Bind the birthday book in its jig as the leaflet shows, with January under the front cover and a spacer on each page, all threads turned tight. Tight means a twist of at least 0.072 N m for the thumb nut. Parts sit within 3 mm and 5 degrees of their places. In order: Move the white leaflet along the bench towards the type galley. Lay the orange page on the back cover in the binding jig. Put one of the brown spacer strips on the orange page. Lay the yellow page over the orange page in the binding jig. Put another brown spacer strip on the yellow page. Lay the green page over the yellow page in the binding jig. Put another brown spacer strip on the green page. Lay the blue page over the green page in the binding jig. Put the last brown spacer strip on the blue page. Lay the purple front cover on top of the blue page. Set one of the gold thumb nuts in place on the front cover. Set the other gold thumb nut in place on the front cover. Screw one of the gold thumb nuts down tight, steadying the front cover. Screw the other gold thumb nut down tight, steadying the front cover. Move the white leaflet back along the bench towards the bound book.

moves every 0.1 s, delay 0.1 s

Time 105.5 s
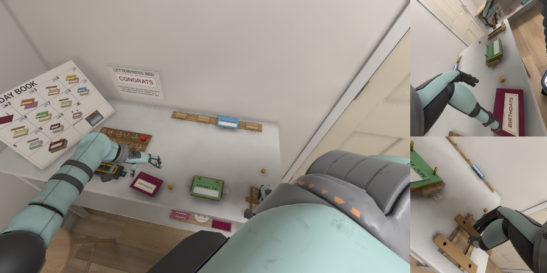C550 R550660308500600500521500598015t513525604i518553605m503553605e611584284 L449649333500600500409500460080t513510603i518411604m503410605e423588255 E460549

R463486517e481531504
R458486519e474537505
R456488520e468540506
R452491522500499501500e460541509
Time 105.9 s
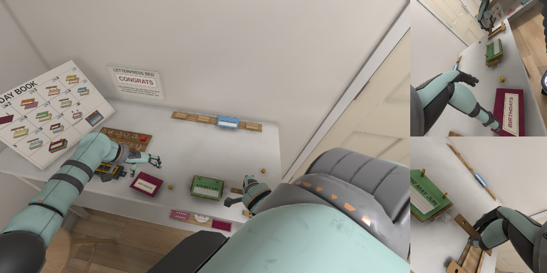C550 R534655316501600500521499598015t513525604i518553605m503553605e600600286 L449649333500600500409500460080t513510603i518411604m503410605e424588255 E460549

R449494523e453539513
R450497522500499500500e451533515
R455499520501499500500e455523515
R468504514501499501500
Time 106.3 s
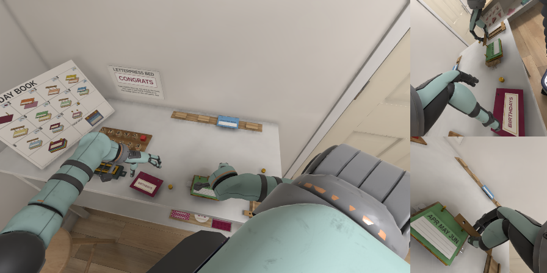C550 R513654327501600500520500598015t513525604i518553605m503553605e579615292 L449649332500600500409500460080t513510603i518411604m503410605e424588255 E460549

R483508507
R494505502
hold
hold
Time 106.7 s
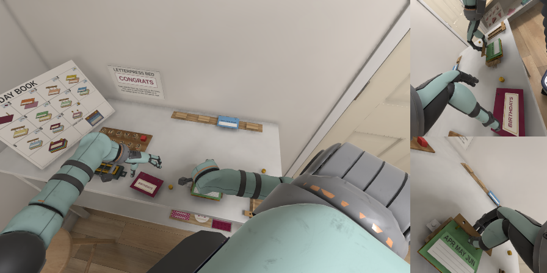C550 R506657330501600500519499598015t513525604i518553605m503553605e575616294 L449649332500600500409500460080t513510603i518411604m503410605e424588255 E460549

hold
hold
R499500498501500499500
R500502498502500498500
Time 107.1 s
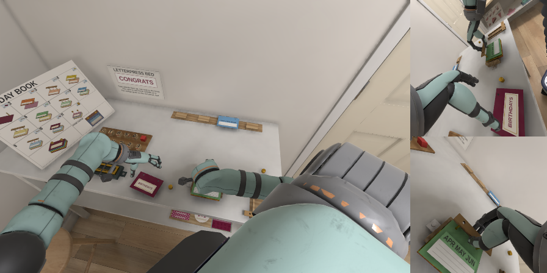C550 R506657330501600501519499598015t513525604i518553605m503553605e575616294 L449649333500600500409500460080t513510603i518411604m503410605e424588255 E460549

R500503498
R500503499
R500503499
R500502499
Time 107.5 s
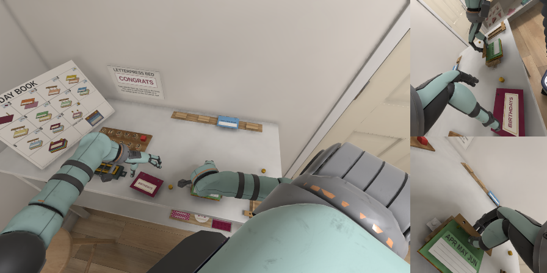C550 R506659330502600502519497598015t513525604i518553605m503553605e574616294 L449649333500600500409500460080t513510603i518411604m503410605e424588255 E460549

R500501499
hold
hold
hold
R500502499
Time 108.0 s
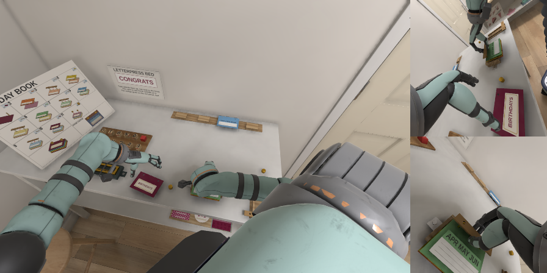C550 R506660330502600502519497598015t513525604i518553605m503553605e574616294 L449649333500600500409500460080t513510603i518411604m503410605e424588255 E460549

R500505499
R500505498
R500503498t500504499i500497499
R500501499t500501500i500499500m500499500
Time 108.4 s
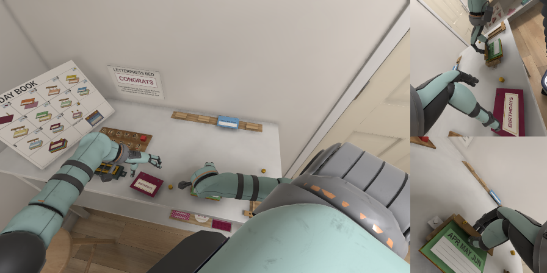C550 R506662330502600502519497598015t513525604i518553605m503553605e575616294 L449649333500600500409500460080t513510603i518411604m503410605e424588255 E460549

Rt500499500i500501500m500501500
Rt500499500i500502500m500502500
Rt500498500i500502500m500503500
Rm500502500
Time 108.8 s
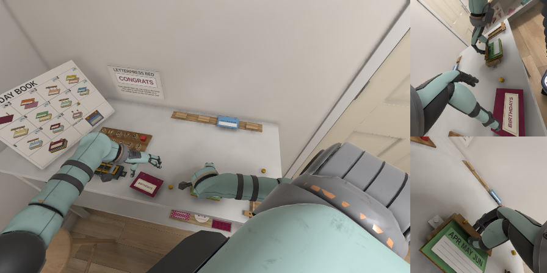C550 R506663330502600502519497598018t513524604i518554605m503554605e575616294 L449649333500600500409500460080t513510603i518411604m503410605e424588255 E460549

R500497498i500501500
R500488498i500502500m500501500e499500501
R501479502i500501500e500500501
R505478518501501500500e503494510
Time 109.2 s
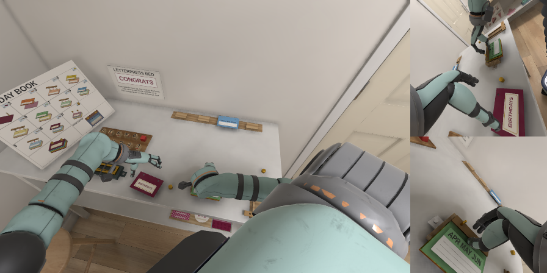C550 R506659330502600502519497598020t513523604i518556605m503556605e575616294 L449649332500600500409500460080t513510603i518411604m503410605e424588255 E460549

R511481536
R516488550499500501500
R519496556497500502500t500497500i500503500m500502500
R519497559t500492500i500508500m500508500e511472532
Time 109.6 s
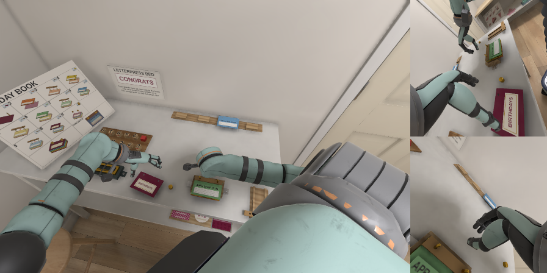C550 R512654348501600501520499598021t513523604i518556605m503556605e579607305 L449649333500600500409500460080t513510603i518411604m503410605e424588255 E460549

R519497559t500486500i500513500m500513500e507473529
R519497558t500483500i500517500m500517500e502477524
R519497557t500481500i499518500m500518500e497480522
R519497557t500481500i499519500m500519500e493484521
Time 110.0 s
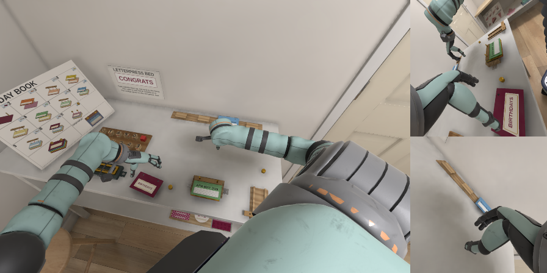C550 R520654374500600499520501598050t513509605i518571606m503571606e580597317 L449649332500600500409500460080t513510603i518411604m503410605e424588255 E460549

R519498557t500484498m500516499e488487520
R519498557501501501500i500509498e483489520
R518499557t500495499i500504499
R517506551m500502500
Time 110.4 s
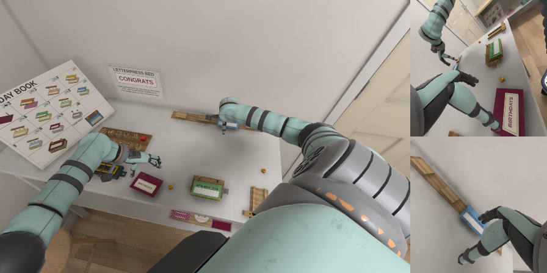C550 R529653400499600499521501598081t513491603i517587605m503588605e573591326 L449649332500600500409500460080t513510603i518411604m503410605e424588255 E460549

R514513541
R508518524
R503518508
R500511499
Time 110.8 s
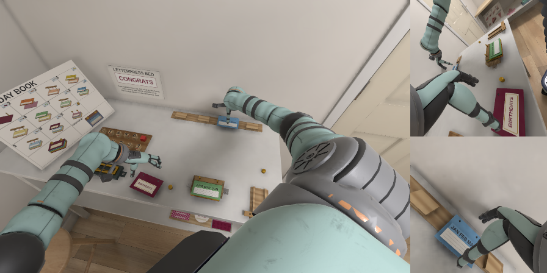C551 R534659415499600499521501598081t512489603i518589604m503590605e564591330 L449649332500600500409500460080t513510603i518411604m503410605e424588254 E460549

R499503497
hold
hold
hold
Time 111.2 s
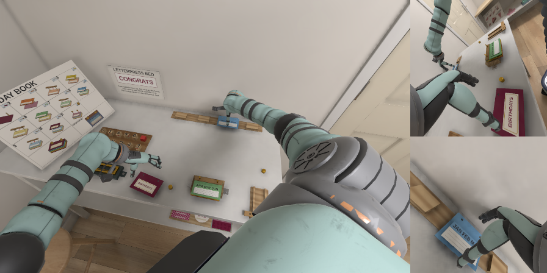C550 R534662416500600500521500598081t512490603i518589604m503590605e561592330 L449649332500600500409500460080t513510603i518411604m503410605e423588255 E460549

hold
R500505498
R500511498
R499512498
R500511498
